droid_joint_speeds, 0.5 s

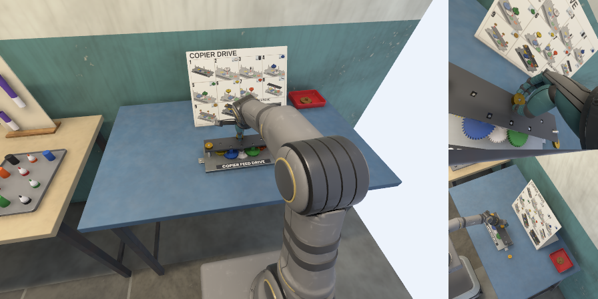R joints -6 12 -3 104 -20 31 35, 545 2 74, -1 2 -100, 95 -30 -2, 19, tips 11 23 104, 20 55 105, 6 55 105. Torso joints 440. Base. Head -9 47. Camera 19 146 573, 68 -11 -73, -16 -99 0

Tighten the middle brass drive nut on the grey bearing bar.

[-0.45, 0.74, -0.41, -1.01, 0.15, 1.48, 1.71, 0.94, 0.003, -0.001, -0.002, 0.000, 0.000, 0.000, 0.000, 0.000, 0.000, 0.000, 0.000, 0.000, 0.000, 0.00, 0.00]
